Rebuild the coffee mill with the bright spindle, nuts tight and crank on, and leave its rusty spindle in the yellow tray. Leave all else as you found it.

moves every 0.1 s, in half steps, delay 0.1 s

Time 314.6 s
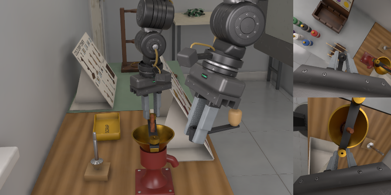C522 R501607480500600500426500433024e506498528 L519576391467594488464500593023e564483351

R500500500500374500500
R500500500500376500500
R500500500500400500500
R500500500500448500500
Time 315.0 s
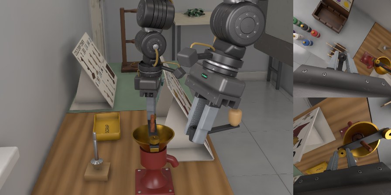C522 R501607480500600500500500400024e507495526 L519576391467594488464500593023e564483351

hold
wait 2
R500500500500500500510
R500502500
hold
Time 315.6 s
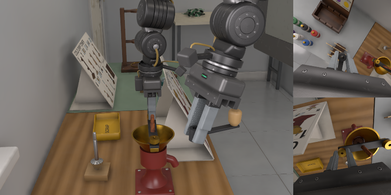C522 R501607480500600500507500400024e507495526 L519576391467594488464500593023e564483351

hold
hold
hold
R502500501500528500500
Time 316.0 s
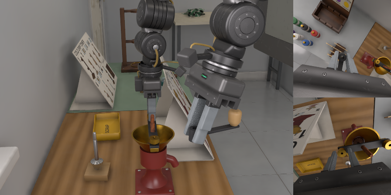C522 R501607480500600500507500400034e507495525 L519576391467594488464500593023e564483351

R502500501500576500500
R500500500500610500500
R497500501500622500500
R500500500500626500500e491522515
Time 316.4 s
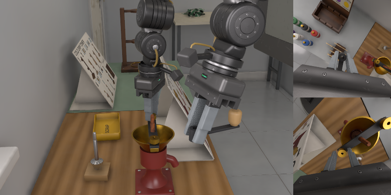C522 R501607480500600500443500418034e505499529 L519576391467594488464500593023e564483351

R500500500499626502500
R501500498499624502500
R500500500500624500500
R502500501500626500500
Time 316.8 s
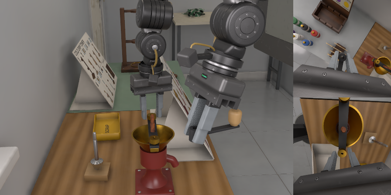C522 R501607480500600500400500493034e504505532 L519576391467594488464500593023e563483351

R500500500500626500500e495524509
R500500500500626500500
R502500501500626500500
R502500501500626500500
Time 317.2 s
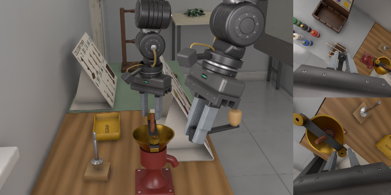C522 R501607480500600500433500574034e503510534 L519576391467594488464500593023e564483351

R500500500500624500500e497522505
R500500500500624500500e500500500
R500500500500626500500
R500498500500626500500e500504500
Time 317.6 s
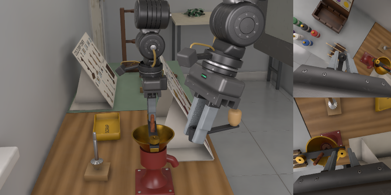C522 R501607480500600500515500599034e502513535 L519576391467594488464500593023e564483351

R500500500500626500500e501494498
R499500502500624500500
R502500501500624500500e501498494
R500500500500626500500
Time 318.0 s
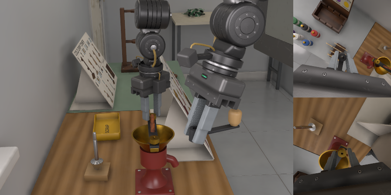C522 R501607480500600500587500550034e502513535 L518576391467594488464500593023e564483351

R500500500500626500500e501496494
R502500501500598500466e502488497
R500498500500552500500
hold
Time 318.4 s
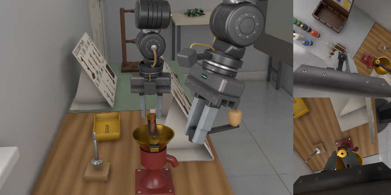C522 R501607480500600500599500485025e502511535 L519576391467594488464500593023e564483351

hold
R500498500500472500500
R500498500500426500500
R500498500500390500500
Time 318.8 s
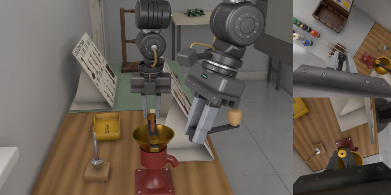C522 R501607480500600500600500507025e502510534 L519576391467594488464500593023e564483351

R500498500500376500500e505472491
R500498500501372498500
R500498500500374500500
R500498500500374500500e508470486
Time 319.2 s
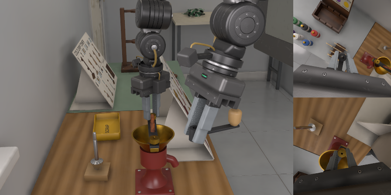C522 R501607480500600500558500582025e503506532 L519576391467594488464500593023e564483351

R500498500502374501500
R500498500502374501500
R500498500500376500500e510472483
R500498500500374500500
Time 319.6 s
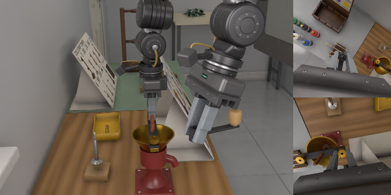C522 R501607480500600500472500596025e505500529 L519576391467594488464500593023e564483351

R500498500500374500500e505488491
R500498500500374500500
R500498500500376500500e500500500
R500498500500374500500
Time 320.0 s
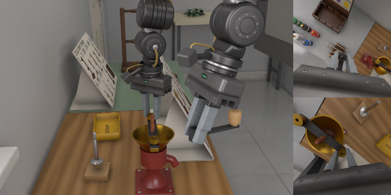C522 R501607480500600500407500538025e506498527 L519576391467594488464500593023e564483351

R500498500500374500500e498504503
R500498500500372500500
R500498500500374500500e498504503
R500498500500372500500
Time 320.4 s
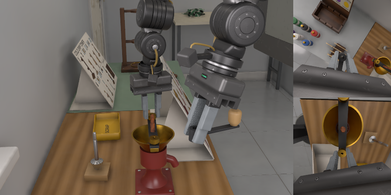C522 R501607480500600500412500452025e506498527 L519576391467594488464500593023e564483351

R500498500500374500500e498502503
R500498500500374500500
R500498500500374500500
R500498500500400500500
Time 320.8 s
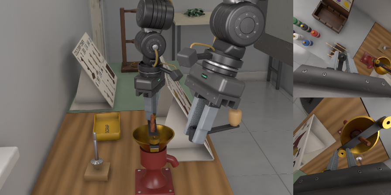C522 R501607480500600500483500401025e507496527 L519576391467594488464500593023e563483351

R500498500500448500500
hold
hold
hold
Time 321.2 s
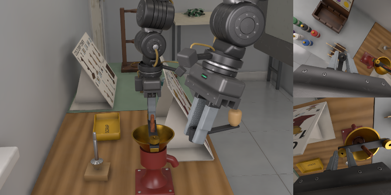C522 R501607480500600500506500400025e507495526 L518576391467594488464500593023e563483351

R500498500500500500510
R500500500500500500509
hold
hold
R502500501500508500500
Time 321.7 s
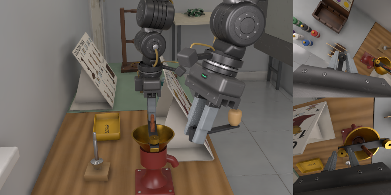C522 R501607479500600500506500400034e507495526 L519576391467594488464500593023e563483351

R502500501500550500500
R502500501500596500500
R500500500500620500500
R499500502500624500500
